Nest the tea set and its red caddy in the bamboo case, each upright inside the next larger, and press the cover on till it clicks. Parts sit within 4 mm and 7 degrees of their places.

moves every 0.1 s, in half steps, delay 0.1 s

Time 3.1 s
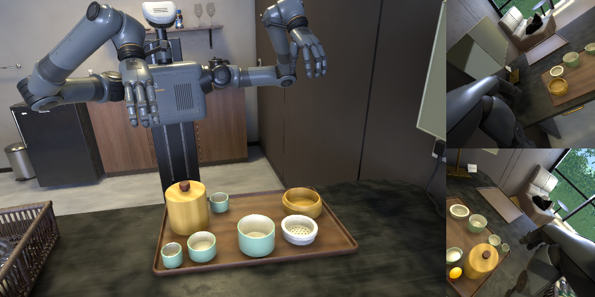C522 R451539415500600500529500404096t517487622i529606624m506607625r482607621e362525452 L559529471500600501472500596096t517513622i529394623m506393625r482393621e565541561

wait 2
Lr501511502
Lr504542495
Lr505564468
Lr504554450
Lr501527455
hold
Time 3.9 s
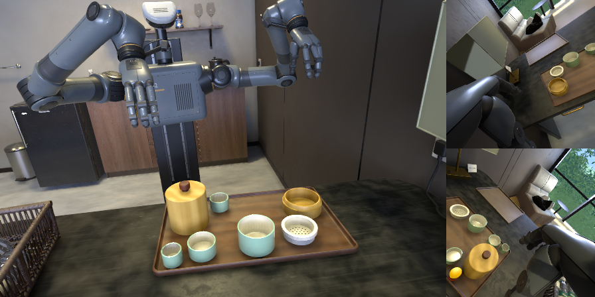C522 R451539415500600500529500404096t517487622i529606624m506607625r482607621e362525452 L559529471500600501472500596096t517513622i529394623m506393625r487455595e565541561

Lr500501492
Lr500499494
R492496498 L495504493t500499500i500502501m500501500
R481488494 L488512479t500495502m500503501r500499497
R462476487 L479524458t500497501m500503500
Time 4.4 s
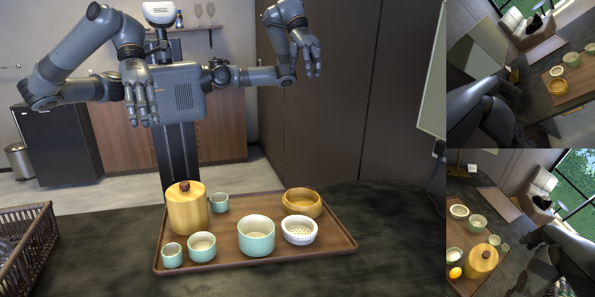C522 R451539415500600500529500404096t517487622i529606624m506607625r482607621e362525453 L559529471500600501472499596096t517513622i529394624m506393625r487460567e565540560

R443466479 L468536440t500494502i500501500
R430458474 L459544425t500490502i500504501m500504500r500500498
R424454473e477494513 L457548419t500499500i500502501m500499500r500501500e502488453
R429456476e464490523 L455550414t500496501i500504501m500503500r500500499e500510434
R439464478 L456554412t500505499i500499500m500501500r500500501e496524423
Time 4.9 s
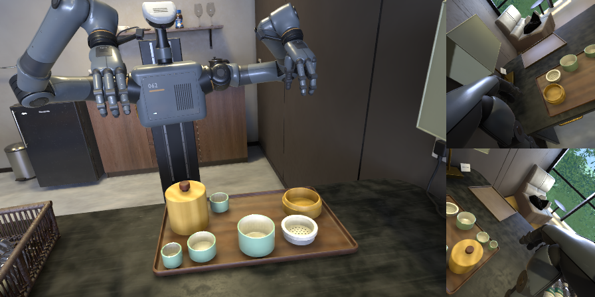C522 R434528409500600500529500404096t517487622i529606623m506607625r482607621e351523458 L549541452500600501472499596090t517504624i529398625m506397625r487460566e566536550

R452470483 L455554414i500499500m500501500e490532416
R470480489 L454552414
R483490494 L454552414
L454552414498498500500i500501500
L454552414
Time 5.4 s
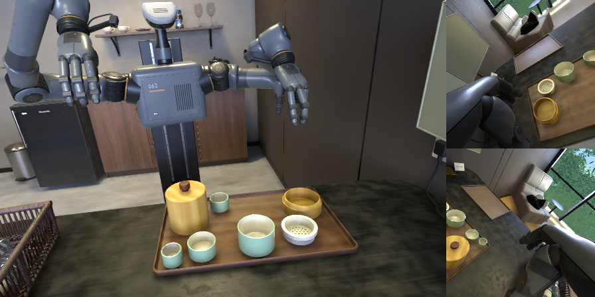C522 R424523406500600500529500404096t517487622i529606623m506607625r482607621e348521461 L537555429500600501472499596093t517508623i529398625m506398625r487460566e561544527

R500500500 L454552414
L454554414
L454552414
L453552416
L453552416
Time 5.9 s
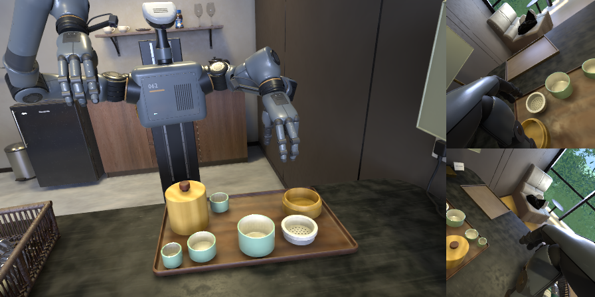C522 R424523405500600500529500404096t517487622i529606623m506607625r482607621e348521461 L526569406500600501471499596093t517508623i529399625m506398625r487460567e549550508

L454552414
L454552414
L458550423
L462544432
L470532448
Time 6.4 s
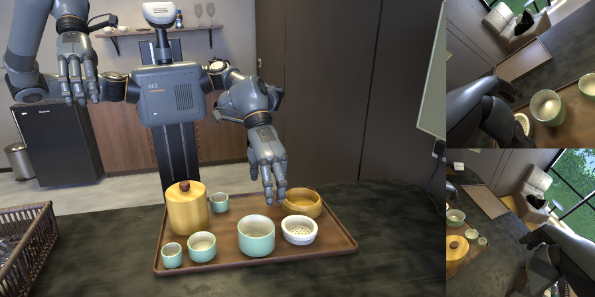C522 R424523405500600500529500404096t517487622i529606623m506607625r482607621e348521461 L514583385500600501471499596093t517508623i529399625m506398625r487460567e532551492

L479520465
L490512481
L495504493
hold
L500500500
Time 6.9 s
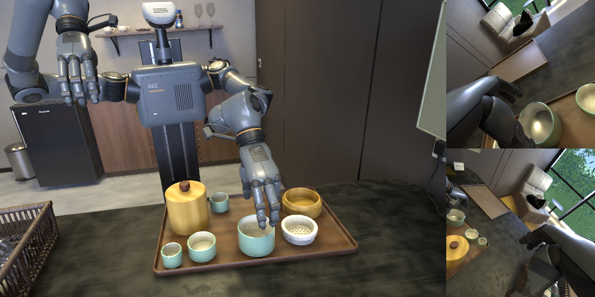C522 R424523405500600500529500404096t517487622i529606623m506607625r482607621e348521461 L510587378500600501471500596093t517508623i529399625m506398625r487460567e526551488

hold
L497502497
L493504492
L493512492
L495520495
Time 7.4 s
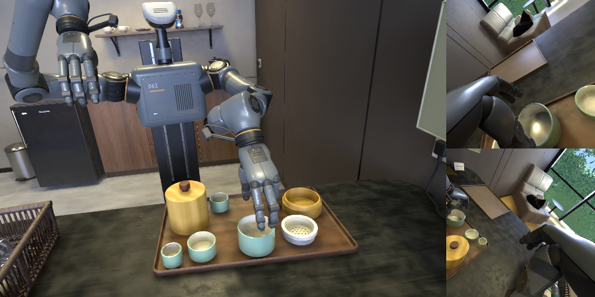C522 R424523405500600500529500404096t517487622i529606623m506607625r482607621e348521461 L510588377500600500471500596093t517508623i529399625m506398625r487460567e525551488

L498530498
L500534500
L502534502
L502532500
L500524500t500494500i499506500m500505500
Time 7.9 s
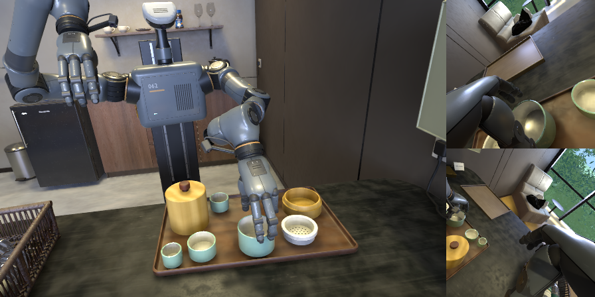C522 R424523405500600500529500404096t517487622i529606623m506607625r482607621e348521461 L509595377500600501471500596093t517508623i529399625m506398625r487460567e523554488

L500518500t500488500i499512500m500511500e502500502
L500510500t500488500i499511500m500511500
Lt500490500i499510500m500511500
Lt500497501i500501501m500500499
Lt500490502i500503501m500502500r500500498
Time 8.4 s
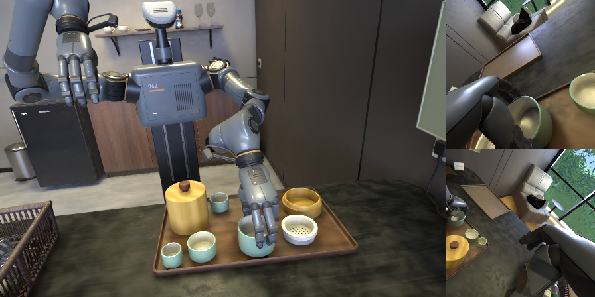C522 R424523405500600500529500404096t517487622i529606623m506607625r482607621e348521461 L509599376500600500471500596077t517501623i528408625m506407625r487460567e523555488

Lt501483501i500505500m500504499r500500497
Lt501482501i499508500m500507500
L500494500r500500497
L500480502i499509501m500508500r500500497
L504460511t501485500
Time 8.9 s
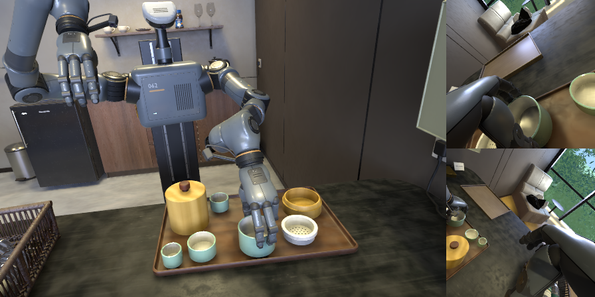C522 R424523405500600500529500404096t517487622i529606623m506607625r482607621e348521461 L509599377500600501471499596076t517499624i528406625m506406625r487460563e523555488

L513442525r500500497
L528440549
L544454569
L558472580r500499498
L568486581
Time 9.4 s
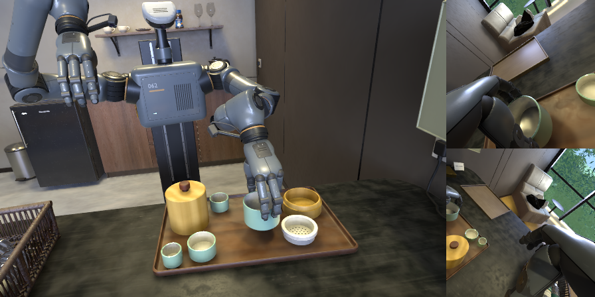C522 R424523405500600500529500404096t517487622i529606623m506607625r482607621e348521461 L515587386501600500471500596076t517499624i528407625m506406625r487460560e535554495

L576496574e568504572
L582502565r500499498e560498573
L579504552e547496564
L571506540
L555504529500500500500
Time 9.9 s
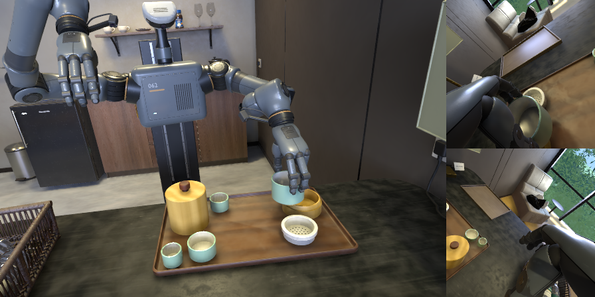C522 R424523405500600500529500404096t517487622i529606623m506607625r482607621e348521461 L535586405500600500471500596076t517499624i528407625m506406625r487458557e552555514

L539504519
L520502511
hold
hold
L500500500
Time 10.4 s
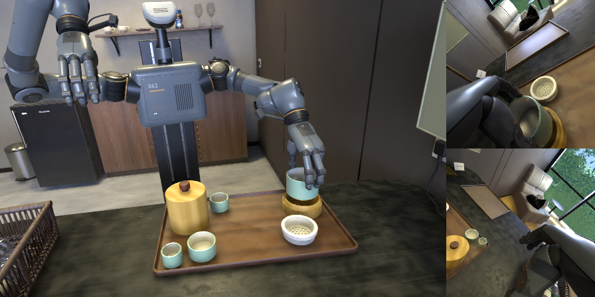C522 R424523405500600500529500404096t517487622i529606623m506607625r482607621e348521461 L544587409500600500471500596076t517499624i528407625m506406625r487458556e556555520

L502510502
L502520502
L500528502
L500530500
L500530500
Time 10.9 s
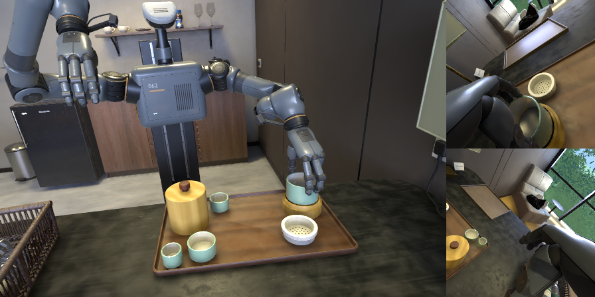C522 R424523405500600500529500404096t517487622i529606623m506607625r482607621e348521461 L544591409500600500472500596076t517499624i528407625m506406625r487458556e556556521

L500528500t501488501i499507501m500506500r500499500
L500520500t500496500i500502500m500502500r500499500
L500510500t500501500i500499500m500499500r500501500
L500504500t500501500r500501500
Lt500502500i500498500m500498500
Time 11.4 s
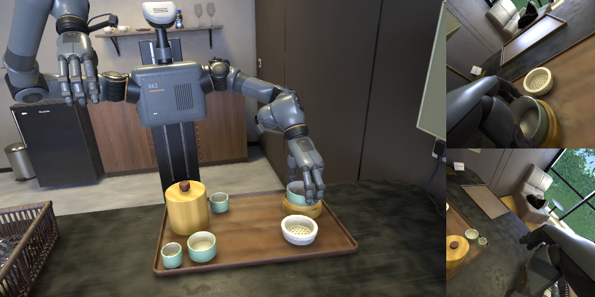C522 R424523405500600500529500404096t517487622i529606623m506607625r482607621e348521461 L544597409500600500471500596079t517501623i528406625m506405625r487458556e555559521

Lt500502500i500498500m500497500
L500496502t500506500i501494500m500494500r500500502
L500480502t500507500i500496501m500494500r500501505
L497464495r500501507
L490452473500496500500i500498500r500502506
L480452444500492500500m500499500r500501505
